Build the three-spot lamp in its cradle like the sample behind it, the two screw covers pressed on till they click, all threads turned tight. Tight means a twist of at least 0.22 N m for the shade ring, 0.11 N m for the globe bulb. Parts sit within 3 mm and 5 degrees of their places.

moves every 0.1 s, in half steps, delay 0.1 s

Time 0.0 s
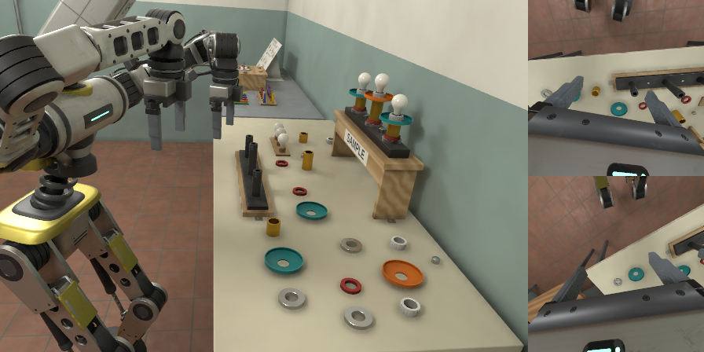C526 R455577446500600500520500598110e421533383 L478591505500600500519500598110e460548574

hold
B500500502
B500500507
B500500513
B500500520
B499500527
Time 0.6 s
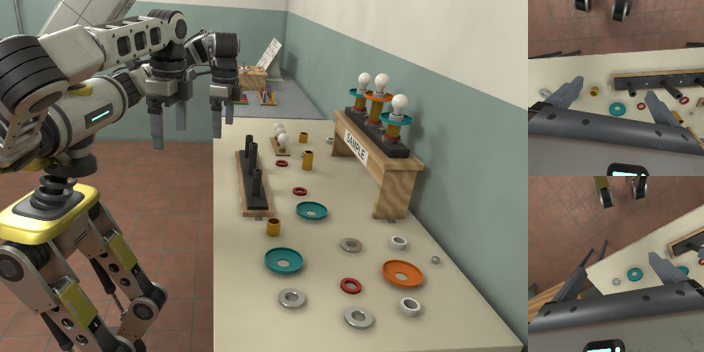C526 R456577447500600500518500598110e423533384 L478591507500600500517500598110e458548576

L500500502 B499500534
R500500502 B499500541
B499500546
B499500552
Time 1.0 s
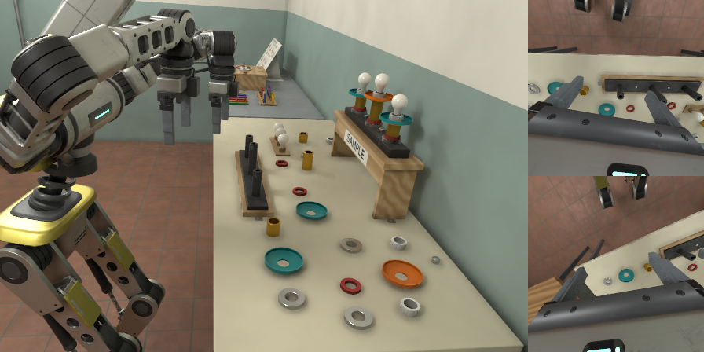C526 R459577455500600500508500600110e432533389 L475591517500600500508500600110e449548583

B499500557
B499500562
B499500566
B499500571
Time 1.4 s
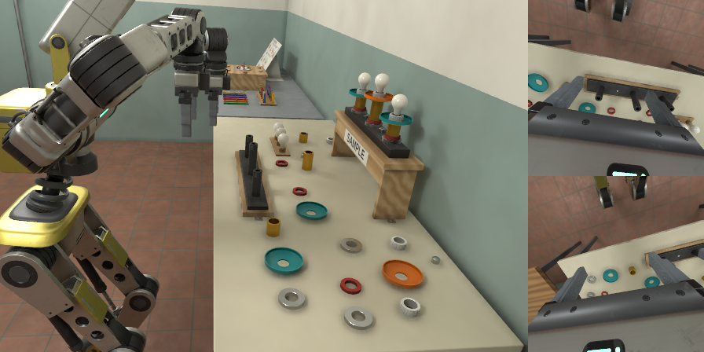C526 R462577469500600500491500600110e447533400 L468591533500600500491500600110e431548594

B499500575
R500500502 L498500502 B498500578
B498500580
B498500582
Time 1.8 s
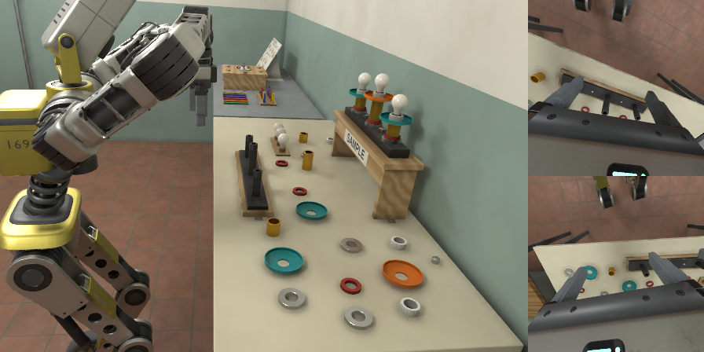C526 R463577488500600500469500595110e464533417 L455592551500600500469500595110e405548603

B499499584
B499499585
B499500585
B498500585
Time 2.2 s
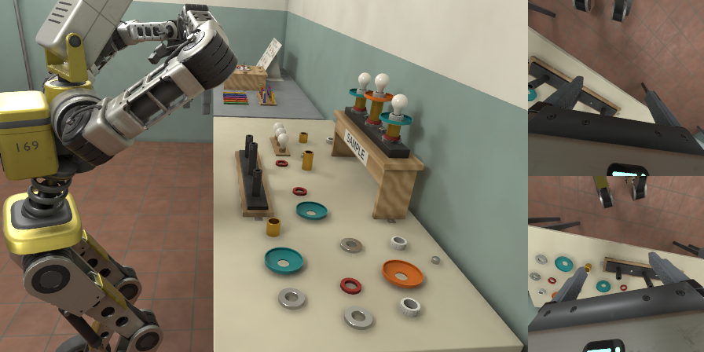C526 R459577509500600500446500584110e478533440 L435591568500600500446500584110e374548605

B498500585
B498500583
B499500581
B499500579
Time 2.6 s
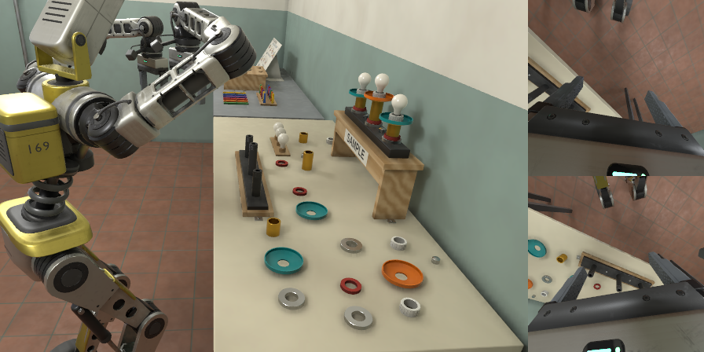C526 R450577529500600500427500568110e485533467 L411591579500600500427500568110e343548600

B499500577
B499500573
B499500569
L502500500 B499500565
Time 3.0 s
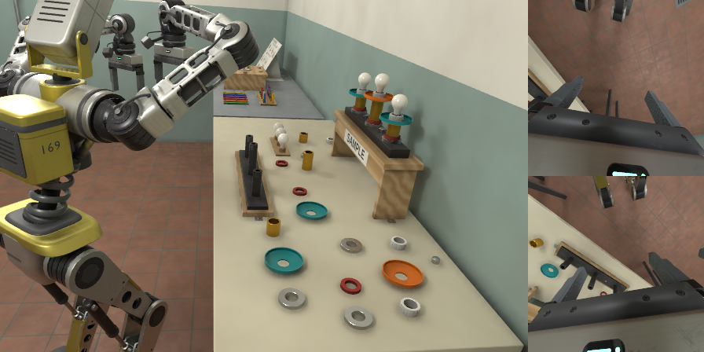C526 R436577545500600500412500547110e485533497 L386591585500600500412500547110e312548585

B498500560
B499500555
B499500550
R502500500 B499500544
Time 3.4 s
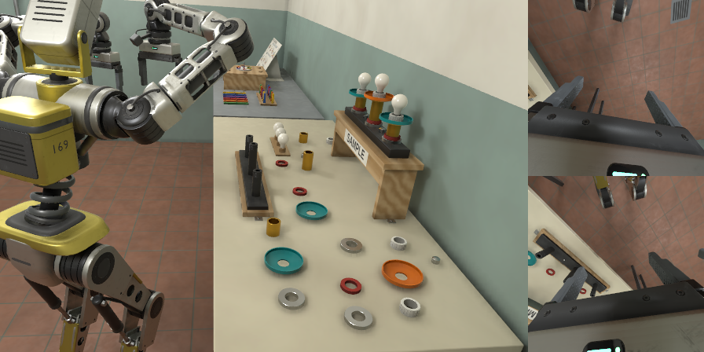C526 R425577553500600500406500533110e483533511 L370591584500600500405500533110e299548576

B499500537
B500500531
L502500500 B500500525
B500500518
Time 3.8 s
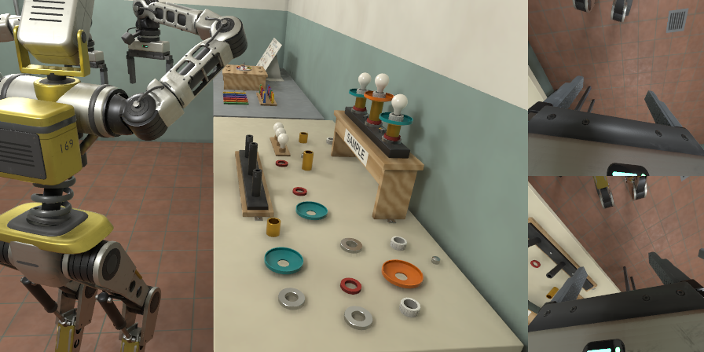C526 R417577558500600500402500521110e479533523 L358591583500600500402500521110e289548566

R502500498 L502500500 B499500511
hold
B502500497
B505500489
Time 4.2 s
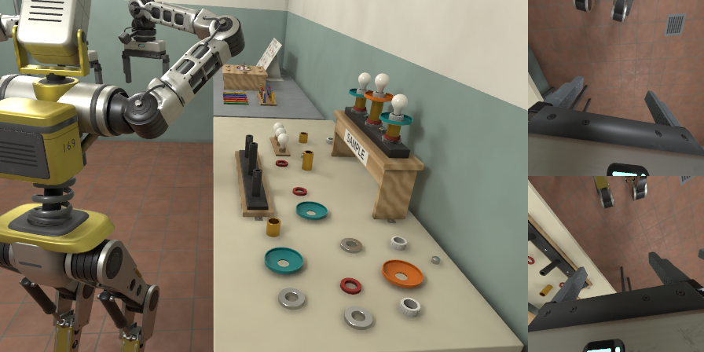C526 R414577559500600500402500518110e477533526 L354591582500600500402500518110e286548562

B508500480
B512499472
L502500500 B515499464
B518499457
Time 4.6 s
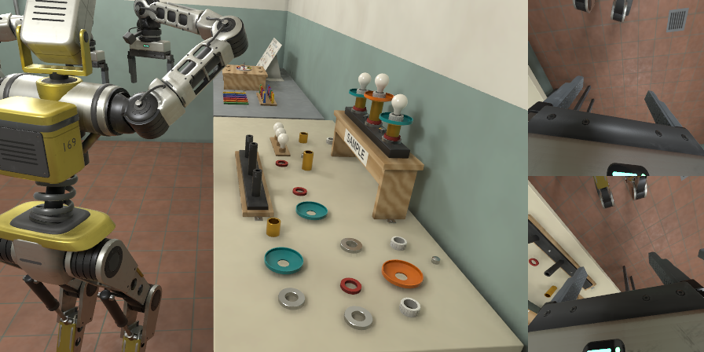C526 R419577560500600500403500523110e480533524 L360591586500600500403500523110e291548570

R502500500 B520499450
B523499444
L502500500 B526499438
B528499433
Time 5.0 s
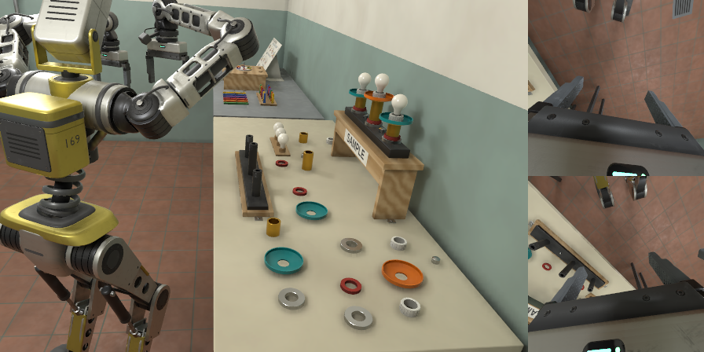C526 R432577562500600500407500537110e487534517 L378591595500600500407500537110e307548590

B530498428
B531498424
B533497421
B534497419
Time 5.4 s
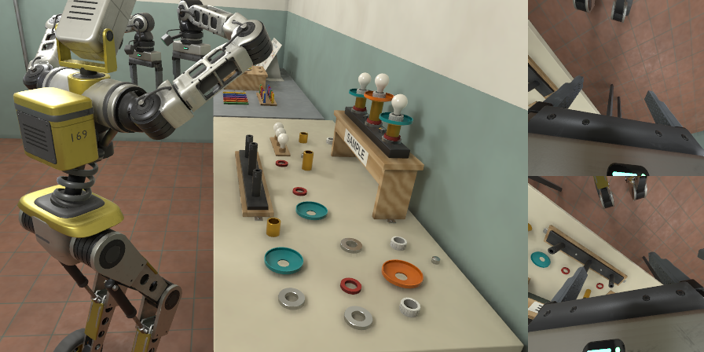C526 R451577560500600500417500556110e495534505 L405591605500600500417500556110e335548615

B534497417
B534498416
B534498417
B534497418
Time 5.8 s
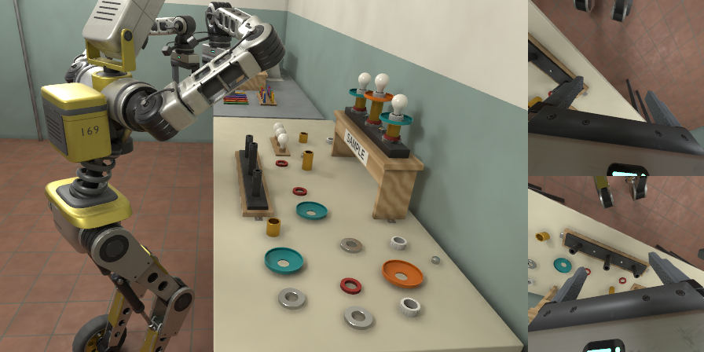C526 R472577554500600500433500575110e501534488 L439592608500600500433500574110e373548635

B533497419
B532498421
B531498425
B530498429
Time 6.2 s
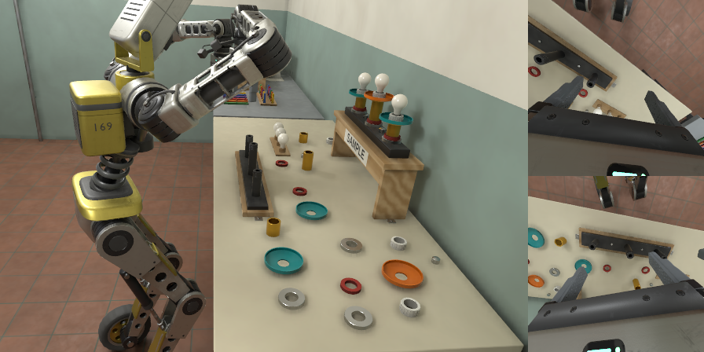C526 R491577542500600500454500589110e503534472 L472592603500600500453500588110e414548645

B528498434
B525499439
B522499445
B520499451
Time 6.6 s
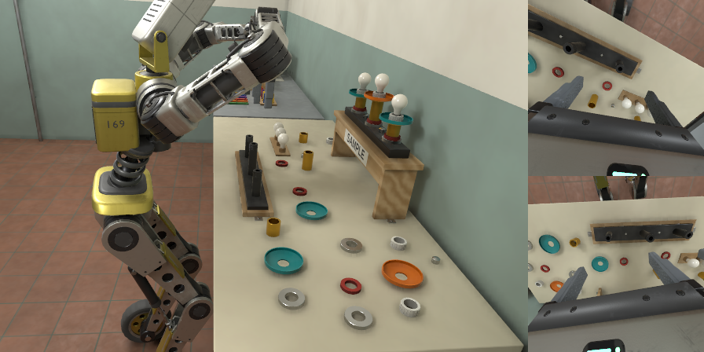C526 R504577529500600500472500596110e502534458 L497592593500600500472500596110e449548646

B517499458
B514500466
B511500474
L498500502 B508500482
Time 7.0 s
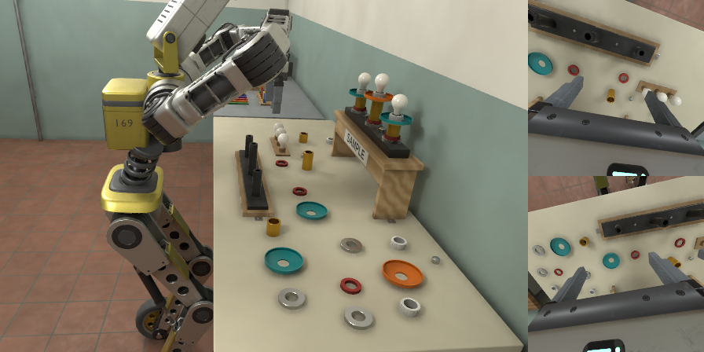C526 R511577519500600500486500599110e499534448 L513592583500600500486500599110e475548642

R500500502 L498500502 B504500490
hold
hold
hold
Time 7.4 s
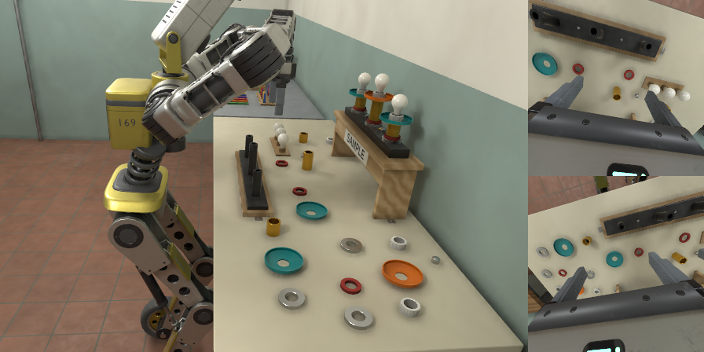C526 R512577518500600500488500599110e498533447 L516592581500600500488500599110e477548641

hold
R513510487500516504496 L513506515
R526522474499536508488 L527516531
R544548460501558514500 L546538548
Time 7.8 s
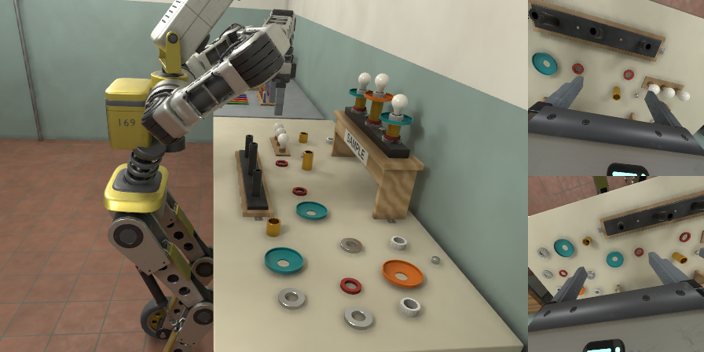C526 R513577517499600500493500600110e499534447 L517592582500600500488500599110e477549642

R555570451503572516480e502538460 L557556559
R563584447507580517500e500544456 L562566566
R565586446509582517471e498550454 L564570568
R565586446511584515500e494552453 L564572570
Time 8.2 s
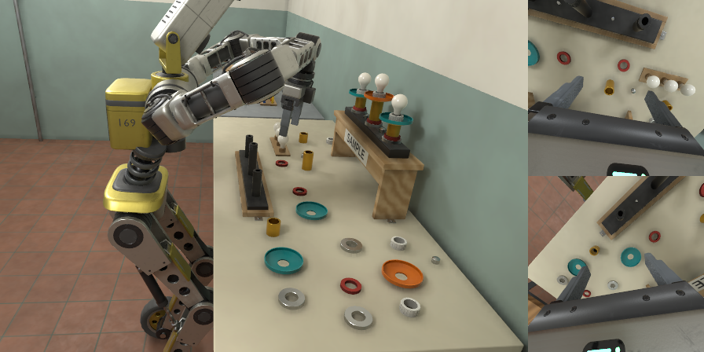C526 R524591507489599506542500591090e499542439 L528603594500600500488500599110e477556645

R567588448513584513492e490550455 L564572570
R569586448515582511500 L560572566
R571586448517582508500 L553568557
R573586446518584506500 L539558540
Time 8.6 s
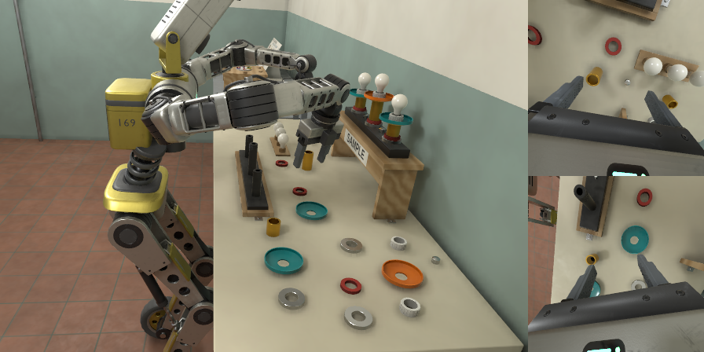C526 R540612494487596526591500542073e497556427 L543620611500600500488500599110e480565645

R573586446518584502500 L522542522
R575586447518582500500 L511522509
R575586445518582496497e484532478
R573584446517578493500e489530485
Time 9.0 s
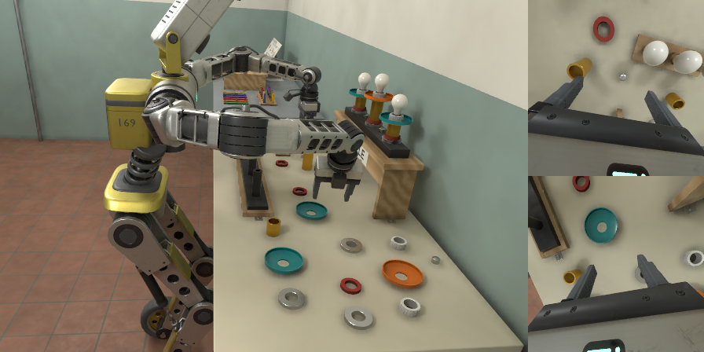C526 R554629484504592540599501489073e494564422 L547628615500600500488500599110e481568645

R567578452515570491500e493544487
R547566466509550493500
R528548480505528494500
R513524493502512496500
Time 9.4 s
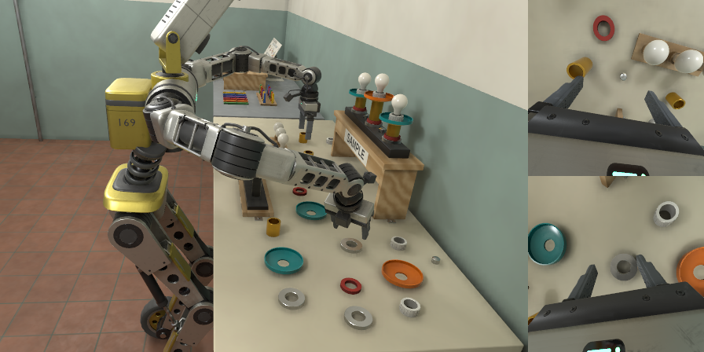C526 R568646474528587541582501442070e493572420 L547628615500600500488500599110e481568645

hold
R502498502
hold
hold
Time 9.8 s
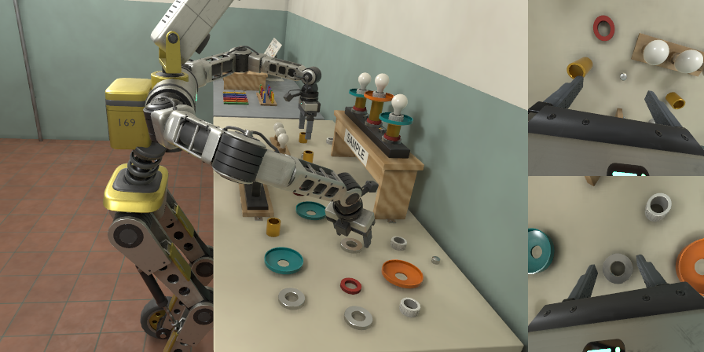C526 R569649473532586540578500438070e493573420 L547628615500600500488500599110e481568645

hold
R498516500
R498530500
R498528500
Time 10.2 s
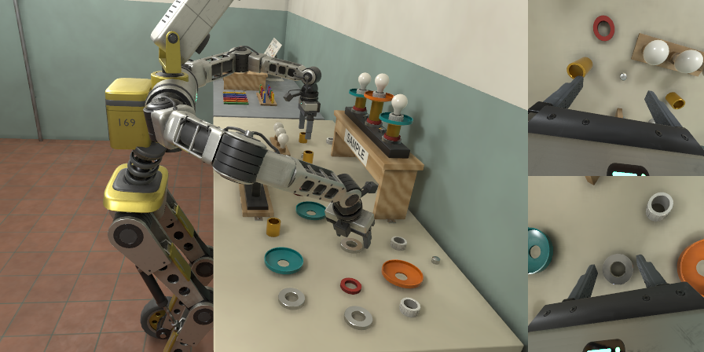C526 R569651473532586540578500438070e493574420 L547628615500600500488500599110e481568645

R500512500
hold
hold
R500502500500500500469
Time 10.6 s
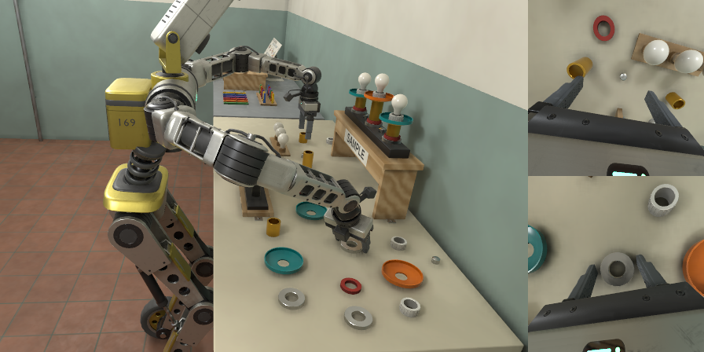C526 R569653473532586541578500438070e494575420 L547628615500600500488500599110e481568645

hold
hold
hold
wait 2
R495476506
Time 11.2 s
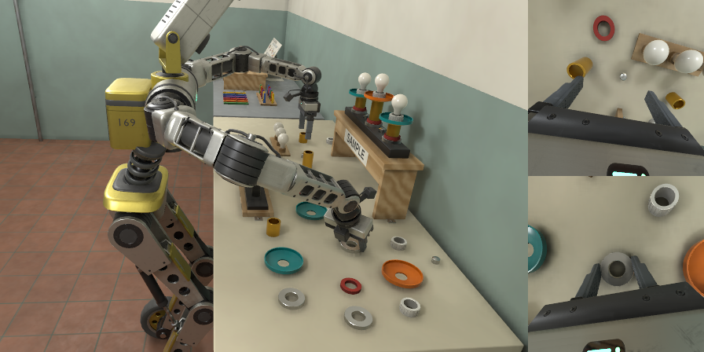C526 R569654473532586541578500438053e494575420 L547628615500600500488500599110e481568645

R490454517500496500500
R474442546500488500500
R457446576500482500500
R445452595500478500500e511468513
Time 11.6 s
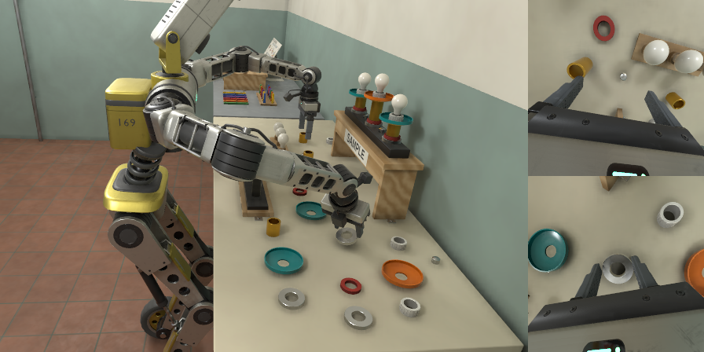C526 R565644479530586542582500442054e492572419 L547628615500600500488500599110e481568645

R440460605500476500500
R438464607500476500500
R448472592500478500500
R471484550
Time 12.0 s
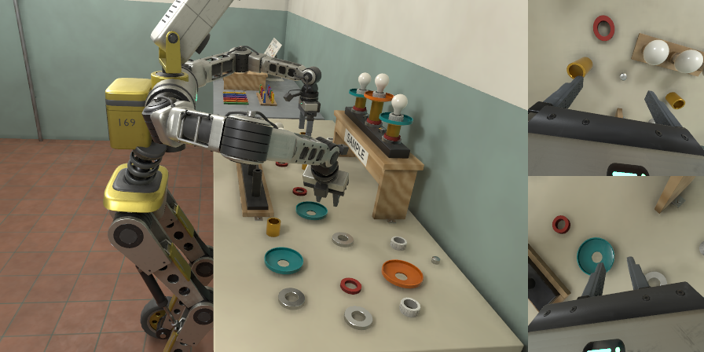C526 R552636501522586546590499457039e496566423 L547628615500600500488500599110e481568645

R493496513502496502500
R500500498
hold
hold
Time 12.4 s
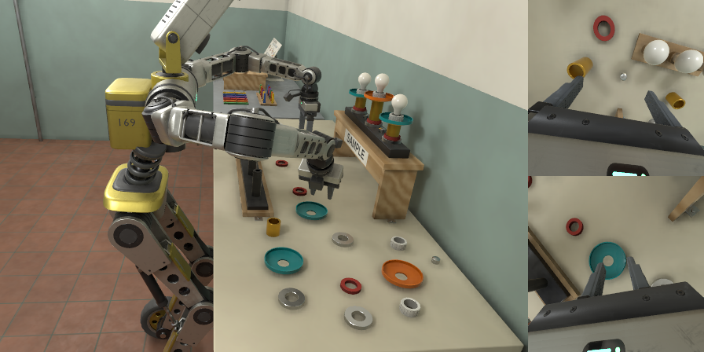C526 R550634505520586547592500461039e497565425 L547628615500600500488500599110e481568645

R510502483500514500509
R524506462500532500528
R536520437500554500500e478512478
R547534420500570500532e478524476
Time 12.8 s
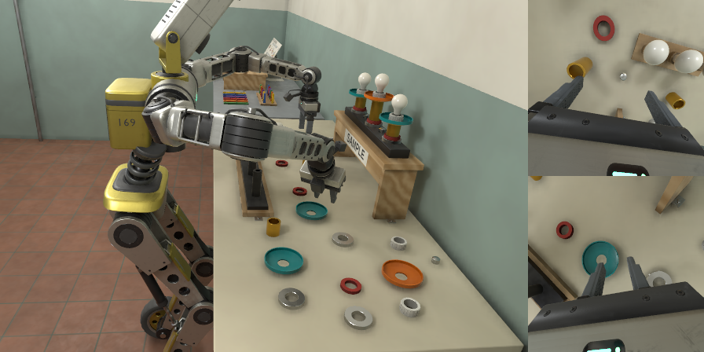C526 R554635500527586544584500446039e496564424 L547628615500600500488500599110e481568645

R548546410500576500500e486530483
R546548416500572500500
R534542437500554500500
R522532462498534498500e504524500
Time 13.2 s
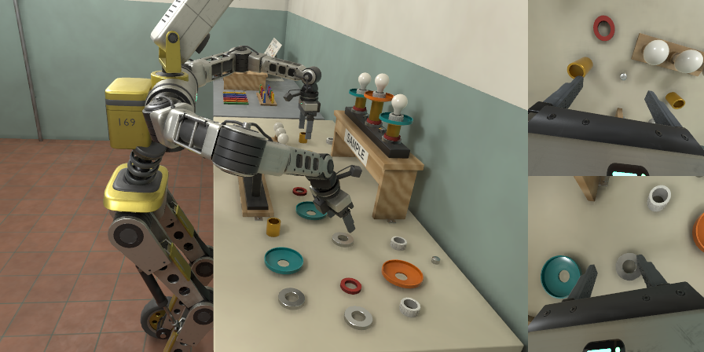C526 R563645482545586524546501411071e493570420 L547627615500600500488500599110e481568645

R510516483498516498500e502520500
R501506494
R500500500
hold
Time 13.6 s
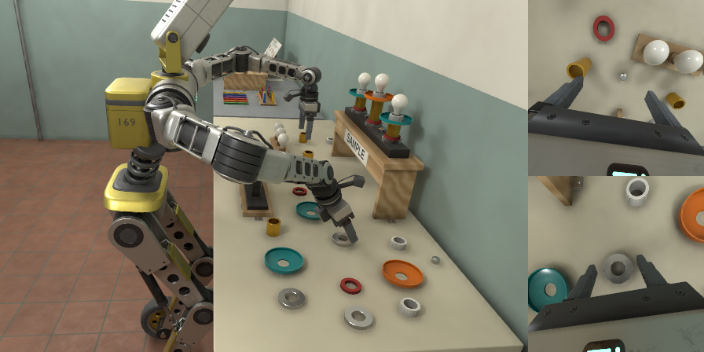C526 R565648478548586519536500407071e493573420 L547628615500600500488500599110e481568645

R500504500
R500518500
R500532500
R500526500500500502500
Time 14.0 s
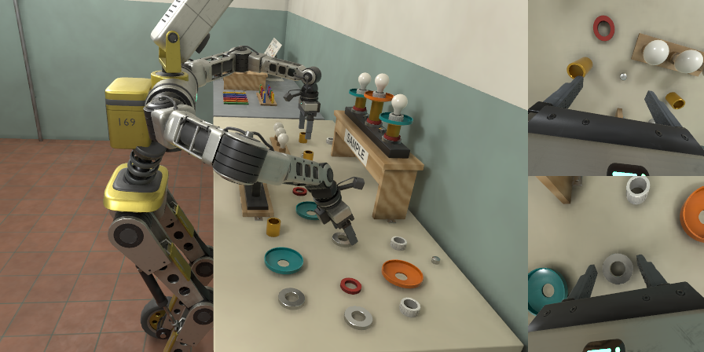C526 R565651478548586519537500407071e493574420 L547628615500600500488500599110e481568645

R500512500
hold
R500502500
R500502500500500500468
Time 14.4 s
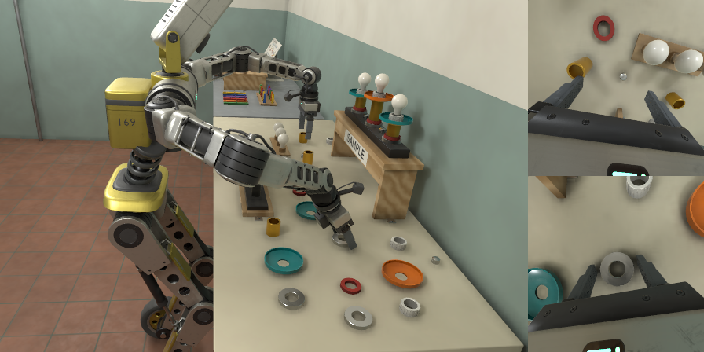C526 R565653478548586519537500407071e494575421 L547628615500600500488500599110e481568645

hold
hold
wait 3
R495476506500498500500
R490452519500494500500
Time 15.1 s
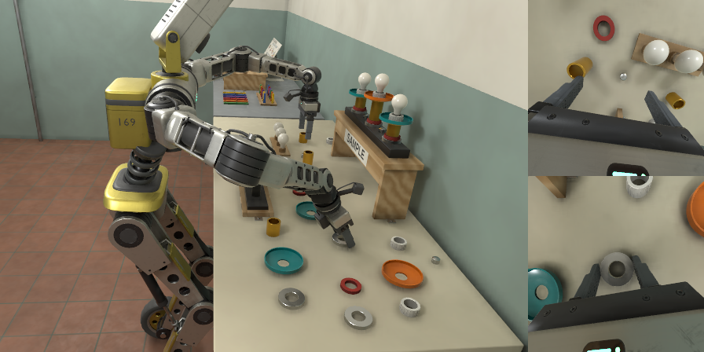C526 R565654478548586519537500407056e494575421 L547628615500600500488500599110e481568645

R475438550500482500500
R457442580500470500500e505474507
R445450601500464500500e517474516
R440458609500462500500e528476529
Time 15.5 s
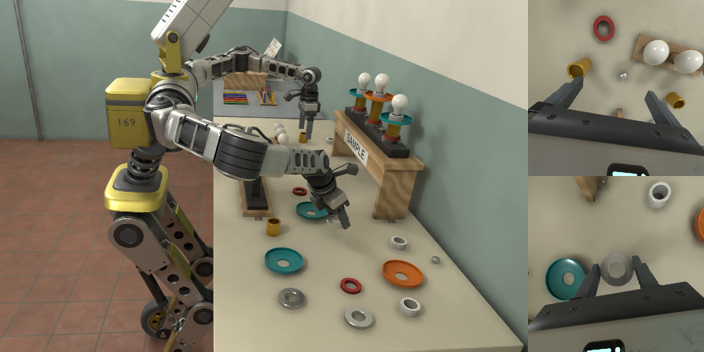C526 R560642488545586525548500412056e494571421 L547628615500600500488500599110e481568645

R438460611502460500500e529476531
R438462611502458500500e535478539
R438460611502458500500e538472548
R438462611500460500500
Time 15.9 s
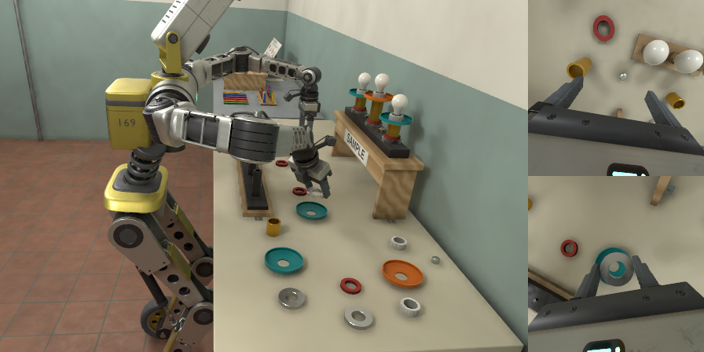C526 R547633512536586537572500430056e500566427 L547627615500600500488500599110e481568645

R438462611500460500500
R436462609500460500500
R436462609502460502500e537476578
R438462609502460502500e533472583
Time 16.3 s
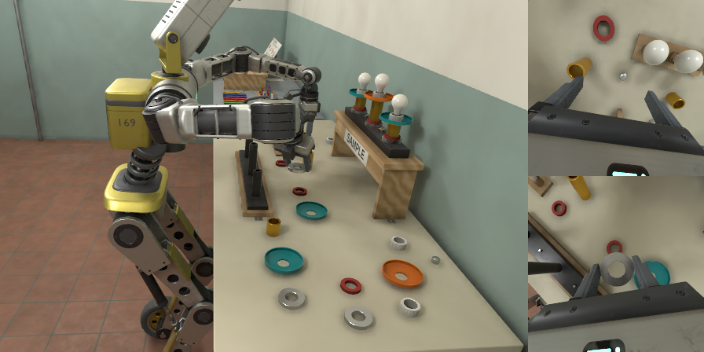C526 R533625536524586546589499455056e509561441 L547628615500600500488500599110e481568645

R438464611502458500500
R436468611500458500500
R434480611500458500500
R434490611502458500500
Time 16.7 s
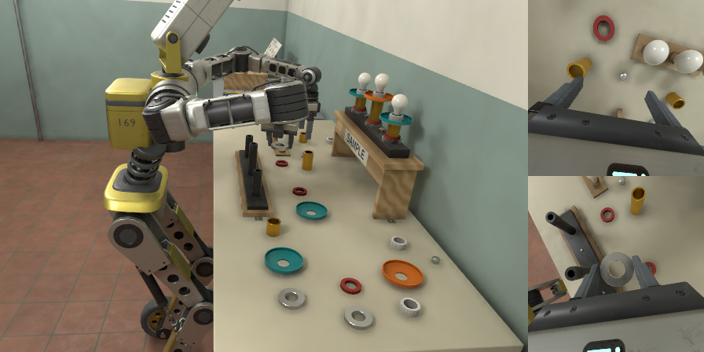C526 R519618559508586550599500484056e516556461 L547628615500600500488500599110e481568645

R434500611502458500500
R434508611502460500500
R436518607502460500500
R441522597502464500500
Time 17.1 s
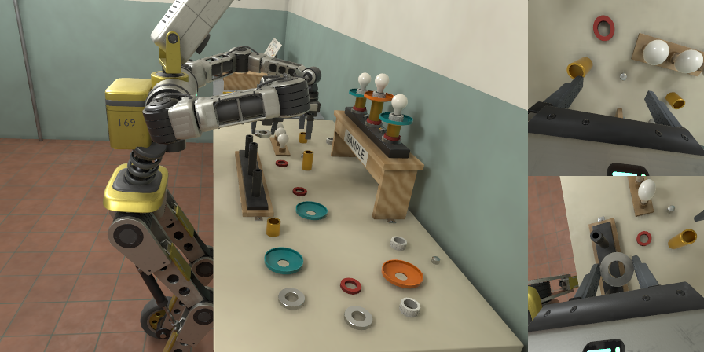C526 R504617583492586551599501515056e519560485 L547628615500600500488500599110e481568645

R458526570502474500500
R474528542500484498500
R490518519500492498500
hold
